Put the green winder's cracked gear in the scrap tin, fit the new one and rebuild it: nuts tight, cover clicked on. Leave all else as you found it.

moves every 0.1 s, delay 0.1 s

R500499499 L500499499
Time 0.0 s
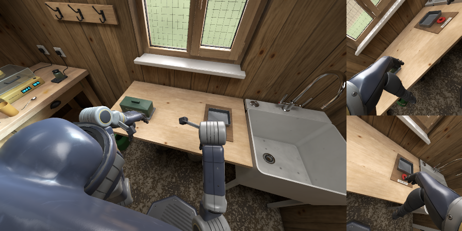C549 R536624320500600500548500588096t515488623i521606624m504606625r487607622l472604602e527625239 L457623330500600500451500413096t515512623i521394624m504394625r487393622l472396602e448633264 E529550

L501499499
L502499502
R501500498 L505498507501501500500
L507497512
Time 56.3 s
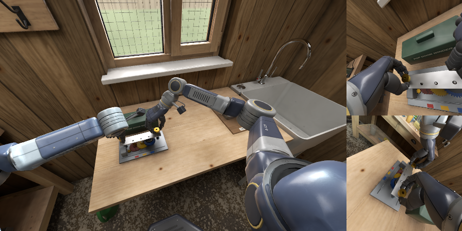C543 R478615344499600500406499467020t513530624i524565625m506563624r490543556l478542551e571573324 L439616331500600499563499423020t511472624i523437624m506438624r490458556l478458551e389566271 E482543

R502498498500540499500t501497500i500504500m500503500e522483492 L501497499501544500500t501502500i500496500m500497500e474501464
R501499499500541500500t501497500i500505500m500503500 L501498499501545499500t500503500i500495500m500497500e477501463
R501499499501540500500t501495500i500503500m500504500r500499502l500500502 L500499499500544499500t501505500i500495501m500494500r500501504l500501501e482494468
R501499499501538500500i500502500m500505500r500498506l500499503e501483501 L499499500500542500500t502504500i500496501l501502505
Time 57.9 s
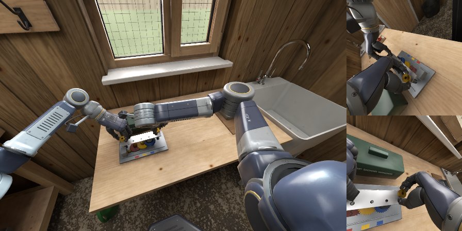C543 R478616344500600501519499598022t515527625i524565626m507565626r491540566l479539560e551559329 L440616332501600500400501506021t515473625i524436626m506437626r490460566l479461560e386576266 E482543

Rt503524491i498492496m499491495r500500497l501500497 Lt502480493i498512496m500508496r500500497l500500497
Rt503522492r500500497 Li499511497l501500497
R501499500500487500500t502522492i498489497m500491497r500500497l501501497 L500499499500486500500t503480494i499511497m499508497r500500497
R501499501500467500500t502522493r500500497e533495495 L500499499500463500500m499508497r500500497l501499497
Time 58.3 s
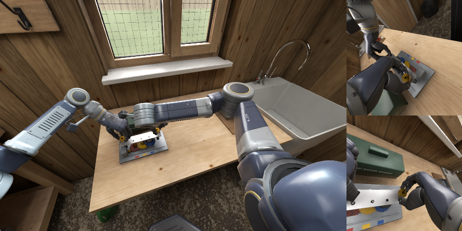C543 R478617344500600500519500598019t515530623i523565624m506563623r490540563l479539557e551560329 L440616332500600500400500506019t514472624i524437626m507438625r490460564l479461557e387575266 E482543

R501498500500456500500m500492498r500500497l500500498 L501499499500452500500e479501466
R501498500500455500500r500500497l500500498 L501499499500452500500t504478493i497512496m500509496r500500497
R501499500500457501500 L501499499500454500500t505474491i497514495m500511495r500500497l500500498
R501499499500460501500i499489497r500501498l500501498e533503488 L501499499500457500500t505473490l500500498
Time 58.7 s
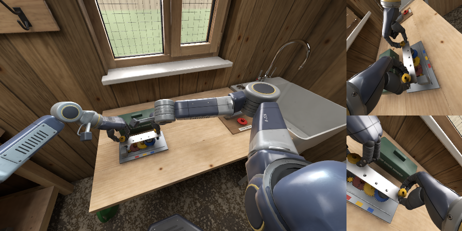C543 R479616344501600499456501590019t515530624i523565625m505563624r491540559l479540554e567558326 L439616332500600499421499438019t514472624i524438626m506439625r491460560l479460554e379576254 E482543

R501499499500462501500e525496489 L502499499500460500500r499499497l500500498e496489495
R501499499500463501500 L502499499501460500500l500499498
R500499499500463501500r499501499l500501499 L502499499500460500500
R500499499500463501500 L503499499500460501500
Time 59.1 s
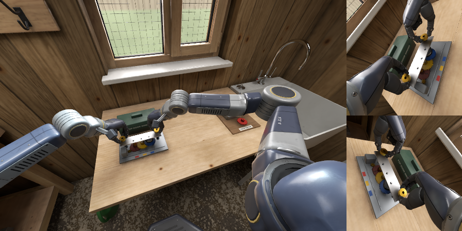C543 R479616345501600500414501551018t515531624i524566625m505563624r491540558l479540552e579558322 L439616332501600500473500404018t513472624i524438626m506439625r490459557l479459552e376571250 E482543

R501499499500463501500t500515496i498492498m501494498r499501499l500501499 L503499499500459501500t507473490r500498499l500499499
R501499499500461501500t500515495r500501499l500501499 L502499500500458500500e520496535
R501499498500458500500 L503499500500455500500
R501500498500455500500r500502499 L503499500500451501500e532499544
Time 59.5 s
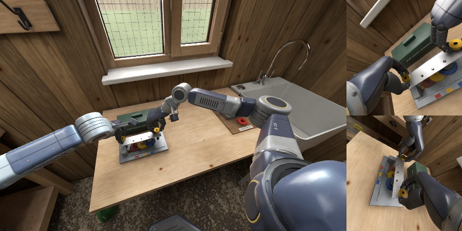C543 R479616345500600500400500495019t515531624i524566625m506564625r490542556l478542551e578568322 L439616332501600500536499407018t514472624i524438626m506439625r490458556l478458551e381569260 E482543

R501499498500467501500t501508498i499495499m500496499r500501500 L503498500500465501500t504485496i499508498m499506498
R501499498501499500500t501501500i500499500m500499500r500499500 L503498501500499501500t500499500i500501500m500501500
R501498498501525499500t501499500i500502500m500501500 L503498501500528501500t500501500i500499500m500499500
R501498498501538500500t501498500i500503500m500503500 L502497500500542500500t501502500i500497500m501497500e476498468
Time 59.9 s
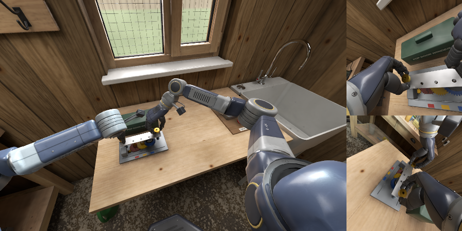C543 R478616344500600500404500471021t513529624i524566625m506565625r490542556l478542551e571572324 L439616331500600500559500419021t513474625i524438626m506438625r490458556l478458551e389569270 E482543

R501499499500542500500t501497500i500504500m500503500 L501498499500545500500t501503499i500496499m500497499
R501499500500540500500t501493500i500505500m500505500r500500502l500499501e514474495 L501498499500544500500t501506500i500492500m500493500r500501502l500501501e480495467
R501499500501538500500t501494500i500503500m500505500r500501504l501498505e505476499 L500499499500541500500t501505500i500492500m500492500r500503503l500502504e485491473
R500499499500537500500m500503500r500499505l500499503 L499500499500540500500t501502500r500502506l500501503
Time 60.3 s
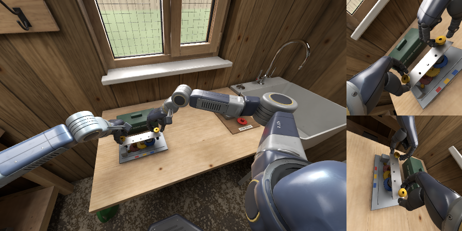C543 R479616345501600500405501530031t514524624i524571625m506570625r490541557l478542551e579564321 L440616332500600499495499400031t514478624i524432625m506432625r490458557l478459551e378568256 E482543

R499499499500537501500l501498506 L499500500500540499500m500498500r500501504l501501505
R500499499500537501500r500498504 L499499500501540499500r500500503
R500499499500538500500 L500499499501541500500r500500502l500500503
R500499499500539500500r500500502l500500502 L500499499500542500500r500500502l500500502
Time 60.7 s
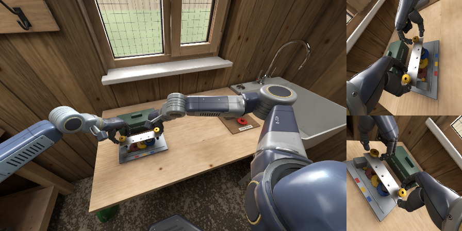C543 R479616344500600500436500577035t515522624i524572625m506572625r490540563l479539558e576558323 L439615332500600500439500421036t515479624i524428626m506428625r490460562l479460557e376570250 E482543

R500500500500540500500r500500502e462497512 L501500499500544500500r500500502l500500502
R500500500500543500500l500500501 L501501499500547500500r500500502
R500500499500542500500t500505500i500495500m500494500r500500502 L501500499500546500500t500495500i499507500m500506500r500500502l501501502
R500500498500532499500t500511500i500488500m500488500e465501506 L501500499501535500500t500489500i499513500m500512500
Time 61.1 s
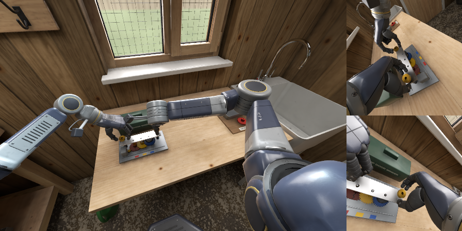C543 R478615345499600500494500600035t515522624i524572625m506572625r490540565l479539559e561557328 L439615332500600499403500478036t515479624i524428626m506428625r490460565l478460559e381575259 E482543

R501501498500520499500t500511500r500501501 L501501499501521500500t500489500
Rt500503500i500495500m500495500 L501500499500510500500t500494501i500506500m500506500
R501501499500502500500t501503499m500498499 L501500499t501494498i500504498m500502498l500500499
R501501499t502512497i499494498m500493497r500500498l500500499 L501501499500500501500t502484495i499508497m500506497r500499498l500500498
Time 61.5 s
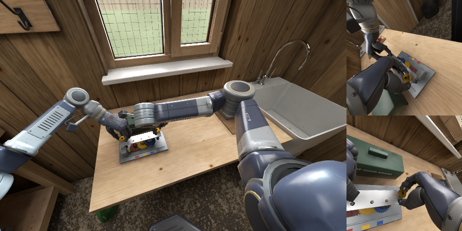C543 R478616344500600501519499598021t514527625i524564626m506563626r490540566l479539559e551558329 L440616332501600500400501506022t515474625i524437626m506437626r490460566l479461560e387576267 E482543

Rt503522493i498489496m500489495r500500497l501500497 Lt502477492i498511496m499509496r500500497l500500497
R501500499499493500500t503526491i498487495m499488494 L500500499500493500500t502481494i498509497m499507497l501500497
R501500499499473500500r500500497 L500500499500474500500t502480494i498510497m500508497r500500497e487504480
R501500499500455500500t503526491i498487496m499487495r500500497l501500497 L501499499500457501500t502483495i498509497m500507497r500500497l501499497
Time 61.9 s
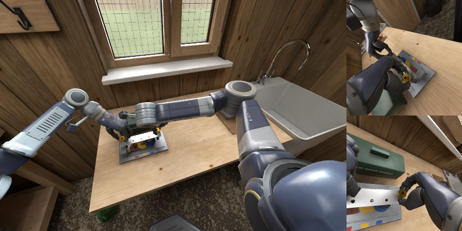C543 R478616344500600500509500600019t515528624i524562625m506562625r490540563l479539557e552558329 L440616332500600500400500496019t515472624i524437625m506438625r490460563l479461557e386576265 E482543

R501500499500450500500e550499488 L501499499500452501500i498510497e481498468
R501500499500451500500t502525491r500500497e546497486 L501499499501453500500t503480494m500508497r500500497l500500498
R501500498500455501500i497485495r500500497l500500498e536495486 L501499500501457499500t503478493i498511496m500509496l500500498
R500500498500460501500 L501499500500462499500t504476492i498512496m500510496r500499497l500500498
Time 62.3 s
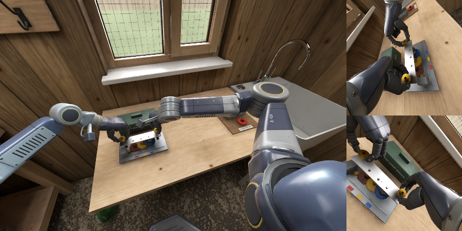C543 R479616345501600500440500580018t516530624i524564626m505561625r491540560l480539554e571557325 L439616332499600500427500432020t514472624i524438625m506438625r490460560l479460554e378575252 E482543

R500500498500463500500 L501499499500464500500t504475491e498493498
R500500498499464501500t501524492r499501498l500501499 L501499499500465500500l500499499
R501500497499464501500 L501499500500465500500m499511495r499499499l500499499
R501499497500463500500 L502499500500464500500
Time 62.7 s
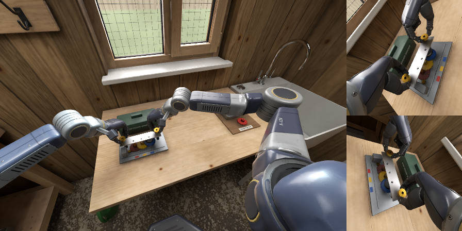C543 R478616345500600500406500535018t516530624i524564626m505561625r490540558l479540552e580559321 L439616332500600500473500404019t514472624i524438625m506438625r490459557l479460552e376571250 E482543

R501500498500459500500t501523492r500501499l500501499e485542504 L502499500500461500500
R501500497499454500500 L501499500499457500500r500499499l500499499e518496534
R502500497499451499500 L502499500499452500500
R502500497500450499500t501520493i498486495m500490495r500501499l500501500 L502499500500451501500t505479493i498510497m500509496e531500543
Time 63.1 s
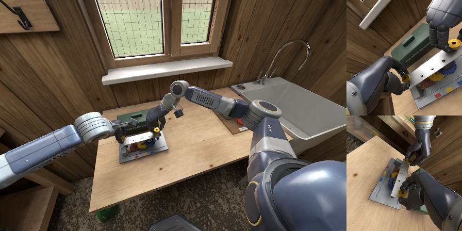C543 R478616345500600500404500472018t514530624i524564626m505561626r490541557l478541551e574573323 L439616332501600500534499406019t513472624i524439625m506438625r490458556l478459551e381569260 E482543

R502499497499476500500t501509498i499494498m500496498 L502499499500477501500t502491498i499504499m500504499
R503499498499512500500t501500500i500501500m500501500r500499500l500499500 L502498499500512501500t501500500i500499500m500499500r500501501l500501501
R503499498500536499500t501499500i500503500m500502500r500499501l500499500 L501498499499534500500t501501500i500497500m500498500e478498472
R503499498500546499500t501497500i500503500m500502500 L501498499499544500500t500502500i500496500m500497500
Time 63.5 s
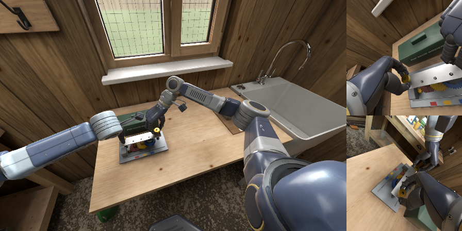C543 R478616344499600500409499458021t513528624i524565626m505564626r490541556l478541551e567574325 L440616332500600500547500411022t513474624i523438625m506436625r490458557l478459551e386569267 E482543

R502498498500547500500t501496500i500504500m500502500e528486490 L500498499500544500500t499503500i500495500m500496500e480501466
R501499500500543500500t501494500i500507500m500506499r500500503l500500502 L500499499500541500500t500506500i500492500m500493500r500500502l501501502e484494471
R500500500500540500500i500506500m501506499l501499503e510483497 L499500500500538500500t501503500m500493500r500499504l501501504
R500499499500540500500i500503500l501498504 L499500500500537500500m500496500r500501505l500501503
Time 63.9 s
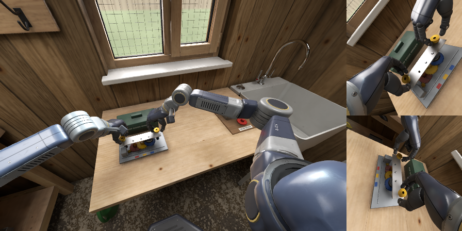C543 R479616345500600500403500524032t515524624i524571626m505569626r490541558l478541552e579569321 L440616332499600500484500401032t513478624i523431625m506431625r490459558l478460553e377568254 E482543

R500499499500539500500m501501500r500499505l501499505 L500500499500537499500l500500502
R500499499500539500500i500499500 L500499499500538499500r500500502l500500504
R500499499501542500500r500500504 L500499499500540500500t501500500r500500502
R500499500501544500500r500500502l500500502 L500500499500543500500r500500502l501501503
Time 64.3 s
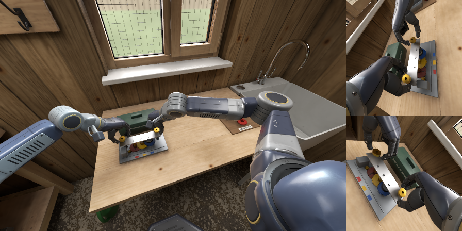C543 R479616344500600499428501569036t515522624i524573626m506572625r490540563l479539557e577564322 L439616332500600500438500421035t514479624i523428625m506428625r490460562l478460556e376571250 E482543

R499500500500546500500r500500502e457497514 L500500499500545500500r500500502l501500501e514507526
R500500499500549500500i500498500m500499500 L501500499501547500500r500500502l501500501
R500500499500542500500t500509500i500490500m500490500e456501509 L501500499501540500500t500491500i500509500m501509500r500500502
R500501499500529500500t500512500i500488500m500488500 L501501499500528500500t500488500i500511500m501512500
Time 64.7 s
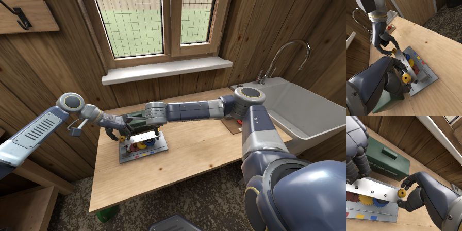C543 R478616344499600500498500600034t515522624i524571626m506571625r490540566l479539559e560563328 L440616332500600500401500485035t515478624i523428625m506428625r490460565l479461559e382575260 E482543

R501501498500517499500i500493500m500494500 L501501499500516500500t500489500i500511500m500511500
Rt500500499i500497500m500498500 L501500499t500497499i500501499m500500499
R501501499t502509497i499493498m500496498r500501499l500500499 Lt501487496i499504498m499502498r500500498l500500498
Rt503518494i498488496m499490496r500500497l501500497 Lt502478492i498508496m500506496r500500497
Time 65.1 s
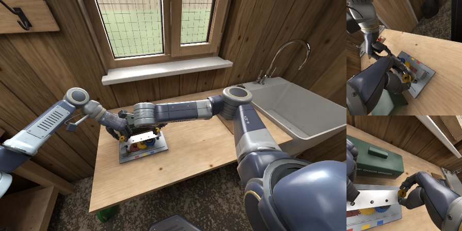C543 R478616344500600500519500598021t514528625i524564626m506564626r490540566l479539559e551563329 L439616332501600500400501506022t515473625i524435626m506436625r490460566l479461560e386575266 E482543

Rt503525491i497486494m499488494 Lt502476491i498511496m499509496l501500497
Rr500500497 Lt502476492i498514496m500510496r500500497
Rt504525491i498485495m500489495r500500497l501501498 Lr500500497l501500497
R502500499l501501498
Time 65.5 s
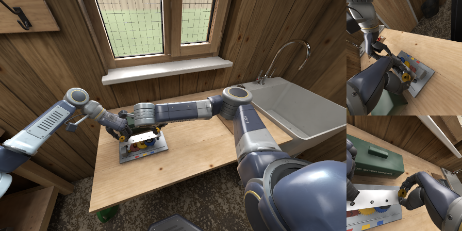C543 R479616344500600500519500598018t514529624i523563625m506561625r490540562l479539556e551564329 L439616332500600500400500506019t515470624i524435625m506438624r490460562l480461557e386575266 E482543

Rr500500497l500500498 Lr500500497l500500498
Rr500500497l500500498 Ll500500498
Lr500499497l500500498
Rr499501498l500501498
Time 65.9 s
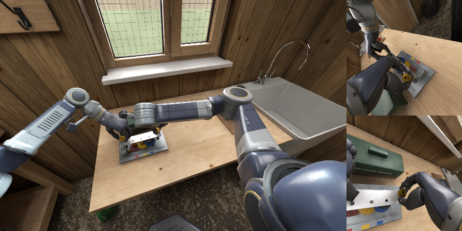C543 R479616344500600500519500598018t515529624i525563626m507561625r491540560l479540554e551564329 L439616332500600500400500505019t515470624i524436625m506438624r491460560l479461554e386575266 E482543

R501500499500495500500 L502499499500495500500t502476491r499499498l500499498
R501500499500476500500e524496497 L501500499500475501500e487499482
R501500499500459500500m499490496r500501499l500501499 L501500499500456501500
R502500499500454500500e547498490 L501499499501451500500m499508497r500499499l500499499
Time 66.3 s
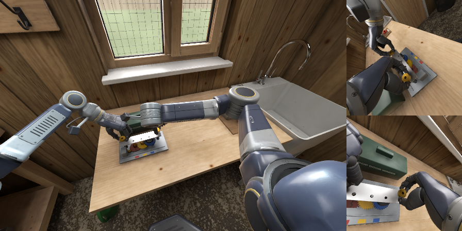C543 R479616344501600500495500600018t515529624i525563626m507561625r490541558l479541552e556563329 L439616332499600499402499479018t513470624i524436625m506438624r490459557l479460552e384575263 E482543

R501500499500454501500 L501499499501453500500t504482494i498509497m499505498e484491472
R501500499500457501500t503524492i496484494r500501499 L502499500500456500500t506479493i498510497m500506498l500499499
R502500498500460500500e527497489 L502500500500459499500t506477492i498512496m500508497r500498499
R502500498500462500500 L502499500500460499500t506479493i499510497m500506498e498490499
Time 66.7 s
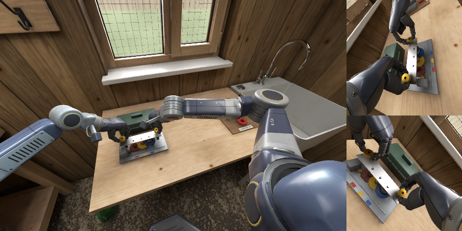C543 R479616345500600500434500575018t516530624i524564626m506561625r490542557l478541551e574562324 L439616332499600500439499421018t513471624i523437625m506438624r490458556l478459551e376571251 E482543

R501500498499462501500 L502499499500460500500t506476492i498511496m500507497
R502500498499462501500 L502499500500460500500t507475491i498512496
R502500498500461500500 L502499500500459500500m500508497
R502500498500460500500 L502499500500458500500e516497531
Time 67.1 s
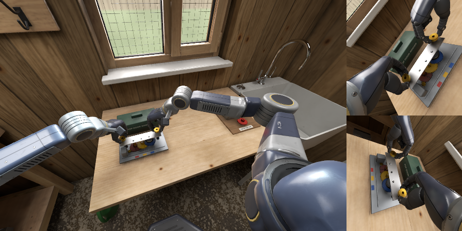C543 R479616345500600500404500527018t516531624i523565626m506562625r490542556l478541551e580564321 L439616332500600500495500400018t513471624i524437625m506438624r490457556l478458551e377567252 E482543

R502500498500459500500t501522492i498481494m500489495r500501499 L502499500500456500500
R502501498500455500500 L502499501499452501500e530499544
R502500497499455500500t501518494i498485495m500491496 L502499501499452501500t506480494i498510497m499506498
R503500498499481500500t501507499i499495499m500496499 L502499501500480501500t502492498i499504499m500502499e516500519
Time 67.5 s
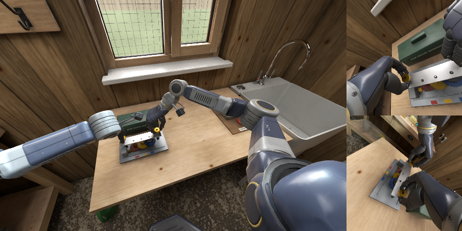C543 R478616345500600501407500463018t514530624i524564626m506562625r490543556l478541551e573572324 L439616332501600500559500420018t512471624i524437625m506438624r490457556l478458551e386566267 E482543

R503500498499514499500t502500500i499502500m500501500r500499500 L502498501500515501500t500501500i500499500m500499500
R503499498500535499500t502498500i499503500m500502500 L502498500500537500500t501501500i500497500m501498500e477498471
R503499498500544500500t502497500i499504500m500502500 L502498500499546500500t501502500i500496500m500497500
R502499499500544500500t502496500i500504500m500502500 L502498499500546500500t501503500i500496500m500496500e478500464
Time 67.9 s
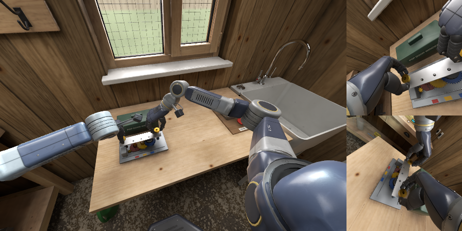C543 R479616344500600500401500487023t515528624i523567626m506566626r490542556l478541551e574573323 L440616332500600500536500407023t512474624i523435625m506435625r490457556l478458551e384566266 E482543

R501499500500541500500t500494500i500507499m500506499r500500503l500498502 L501499499500543500500t501505500i500494500m500493500r500501502l500501501e483493470
R501499500500539500500i501505499m500505498r500499503l500498505e505485499 L499500499500541500500t502505500r500502506l500502505
R500499499501538500500r500499507l501498505 L499499500500539499500t502503500r500502504l500501504
R499499499501537500500i501499500m501501500l500500502 L500499500500539499500t501501500r500502507l501501506
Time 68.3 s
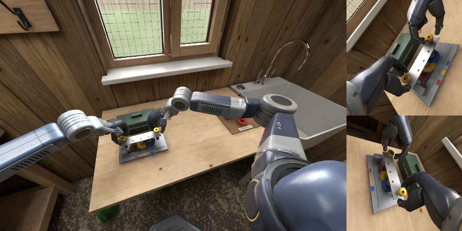C543 R479616345500600500412500547035t515523624i523573625m506572625r490541559l478539554e580566321 L440616332499600499472499404034t514479624i523429625m506429625r490458559l478460553e376564252 E482543

R500499499500537500500i500498500r500499503l500500502 L499500500500539499500
R500499499500538500500r500500502l500500502e475493512 L500499500501540500500r500501505l501501504
R500500499500539500500m500499500r500500502 L501499499501541500500t501499500l500500502e512530516
R500500499500542500500l501500502 L501500499500544500500e518529525
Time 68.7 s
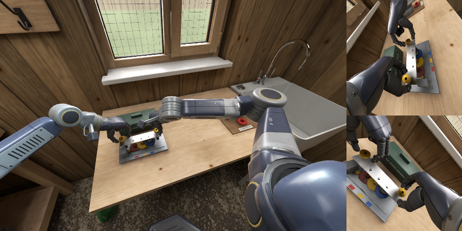C543 R479616344500600500445500584035t515522624i524572625m507572625r490540563l478539557e573562324 L440616332500600500427500431036t514479624i523429625m506428625r490460565l479461558e377570251 E482543

R500500499500545500500r500500502l501500502 L500501499500548500500
R500500499500539500500t500508500i500491500m500491500 L500501499500542500500t500491500i500508500m500509500
R500501499500528500500t500511500i500488500m500488500l500500501 L501501499500529500500t500489500i500511500m500511500
R501501498500516500500t500511500i500489500e483500502 L501500499501516501500t500489500i500511500m500511500
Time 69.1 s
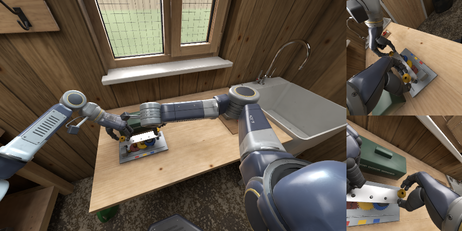C543 R479616344500600500510500599027t515525624i524568626m507568625r490540566l479539559e556562329 L440616332501600499400501496027t515475624i523432625m506432625r490460566l478461559e385578263 E482543

Rt500502499i500501499m500501499 L501499499501506501500t500498499i500498500m500498500
R501500499t502511496i498497497m499499497r500500498l500500498 Lt501490496i499501498m500499498r500499498l501500498
Rt503519493i498491496m499494496r500500497 Lt502484494i499504497m499502497r500500497
Rt502510497i499494498m500497498l501500497 L502499499500500500500l501500497
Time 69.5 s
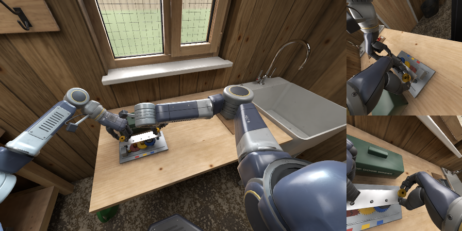C543 R479616344500600500519500598021t515529624i524566625m506564624r490541565l479539559e551562329 L439616332500600500400500506021t515472624i523435625m506436624r490460565l479461558e387577267 E482543

Ri499493499m500497500r500500497l501501497 Lt502484495i499506498m500504498r500500497
R502499500500497500500t502513496i499491498m500496499r499500497 L503498499500496500500t502481494i499508498m500506498r500500497l500500498
R501499500500482500500t502515496l500500498 L502499499500483500500t503480493r500500497l500500498e491501487
R501499499500468500500t501516496i499491498m500495499r500500497l500500498 L502498499500470500500t503477492i499511497m500508497r500500497l500500498
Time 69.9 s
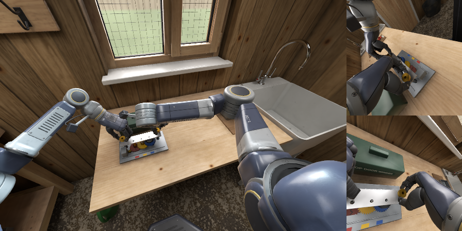C543 R479616344500600500513500599020t515529624i524565625m506562624r490540561l479540555e552562329 L440616332500600500400500500019t514471623i523436624m506437623r490460561l479461556e387577266 E482543

R501499499500463500500t501518495i498491497l500500498 L503498499500464500500l500499498
R501499499500462500500t502520494i498489497m500494498r500501497l500501498e539500490 L503499499500463500500t503480494i499510498m500507498r500499497l500499498e486500476
R501499499500461501500t502522493i498487496m500492497l500501498 L503499499501463500500t504477492i498510497m499508497l500499498
R501499499500468501500t501513496i499492498m500496498l500500499e528501490 L503498499501469500500t503483495i499507498m499505498
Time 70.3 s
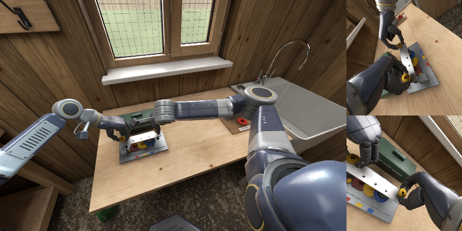C543 R479616344501600500465500594019t515530624i524565625m506562625r490541559l479540553e567561326 L439616332500600499411499455018t513471624i524437624m506438623r491460559l479460553e380578256 E482543

R501499499500492501500t500503499i499498499m500499499r500499501l500499500 L503498499500492499500t501495499i500502499m500501499r500501501l500500501
R501499499500516500500t500498500i499501500m500501500l500499501 L503498500500515499500t500501500i500499500m501499500
R501498499500530500500t500497500i499502500m500502500 L502498500500529500500t500502500i500497500m501497500e509501518
R501498499500536500500t500496500i500503500m500503500e464497511 L502498499501535500500t500502499i500496500m500496500
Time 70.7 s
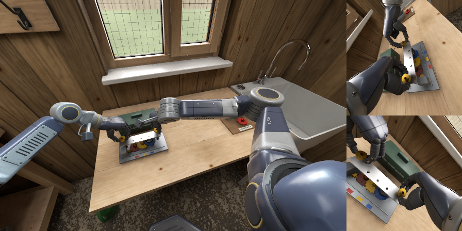C543 R479616344500600500457500590022t515528624i524567625m506564625r490540559l478540553e571562325 L440616332500600499415500447022t514474624i524436624m506437623r491460559l478459553e379578253 E482543

R500499499500538500500t500495500i500504500m500505500r500500501l501500501 L502499499501536500500t500504499i500495500m500495500r500500501
R500500499500535500500t500504501i500495500m500497501r500500507l501499507e461501508 L501500499500533500500t501500501i500502501m500501502r499500507l501501506
R500501499500526499500t500504501i500495500m500497501 L500500500500524500500t501500501i500507501
R501500499500516499500i500494500l500500505 L500499500500515500500t501498500i500499500m500498501
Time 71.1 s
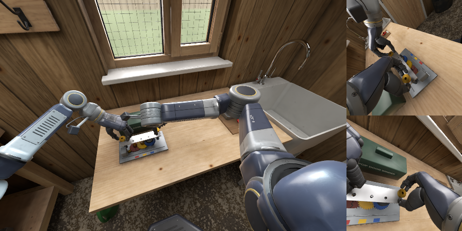C543 R479616344499600500509500600025t515526624i524567626m506566625r490540563l479539557e556561329 L440616332500600500400500496028t514477624i524433625m506434625r490461563l479460556e385577263 E482543

R501499499500508500500i500499500 L501499499500507500500t502486497i499504498m500504498r500499500l500500501
Rt502512497i499494499m500495498r500500499l500501499 Lt502476494i498508497m499509496r500500497l500500497
Rt503522493i498490497m500491496r500500497l501500497 Lt503475493i499511497m499511496
Rt504527490i498487496m500488495l501500497 Lt503475492i499511497m499508497r500500497
